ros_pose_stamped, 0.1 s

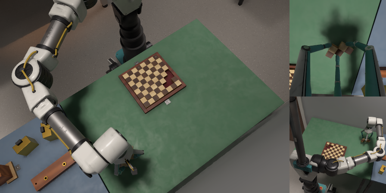R 630 -418 60, 1 0 -100, -44 -90 0, 53, tips 0 -31 200, 33 19 200, -25 14 200. Base. Camera 796 -373 961, -35 17 -92, 57 82 -7
pose: {position: {x: 0.6298, y: -0.4176, z: 0.0604}, orientation: {x: -0.974, y: 0.227, z: -0.003, w: 0.000}}
gripper: {position: 0.0529}
thumb: {thumb_x: 0.0000, thumb_y: -0.0312, thumb_z: 0.1996}
index: {index_x: 0.0335, index_y: 0.0188, index_z: 0.2001}
middle: {middle_x: -0.0254, middle_y: 0.0138, middle_z: 0.1999}
base: {forward: 0.0000, left: 0.0000, turn_left: 0.000}

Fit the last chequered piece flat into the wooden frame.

pose: {position: {x: 0.6249, y: -0.4089, z: 0.0618}, orientation: {x: -0.975, y: 0.223, z: -0.003, w: 0.001}}
gripper: {position: 0.0384}
thumb: {thumb_x: 0.0000, thumb_y: -0.0248, thumb_z: 0.1985}
index: {index_x: 0.0150, index_y: 0.0127, index_z: 0.1970}
middle: {middle_x: -0.0066, middle_y: 0.0069, middle_z: 0.1951}
base: {forward: 0.0000, left: 0.0001, turn_left: 0.000}
